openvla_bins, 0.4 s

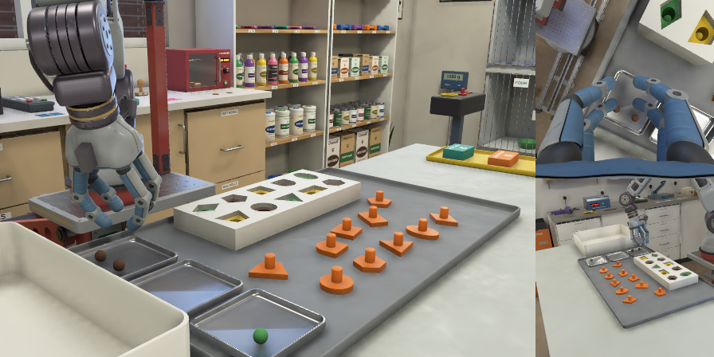R -201 47 743, 8 81 58, 97 6 -22, 23, tips 18 -19 147, 18 19 147, -18 19 146, -18 -19 147. Base. Camera 318, 1 -96 -27

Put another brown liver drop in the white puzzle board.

113 142 120 128 128 128 46 128 128 128 128 128 128 128 128 128 128 128 128 128 128 128
